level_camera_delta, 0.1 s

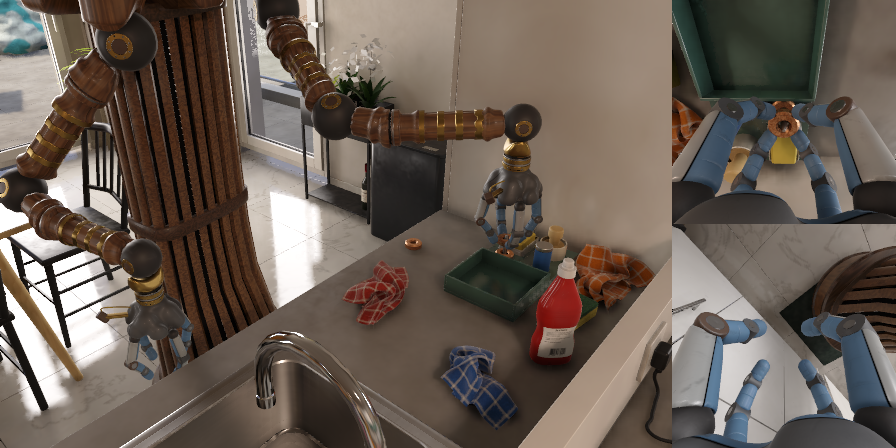R -420 907 1012, 0 100 0, 60 0 80, 70, tips 0 -45 179, 45 0 179, 0 45 179, -45 0 179. L 388 694 1185, 0 100 0, -100 0 -3, 37, tips 0 28 178, 29 0 178, 0 -28 178, -28 0 178. Base. Camera 1686, -1 48 88, 100 3 0

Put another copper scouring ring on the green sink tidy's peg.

R500500500500500500501t500500500i500500500m500500500r500500500 L500509501500500500485t500493497i490499496m500510496r511501495 B500500500
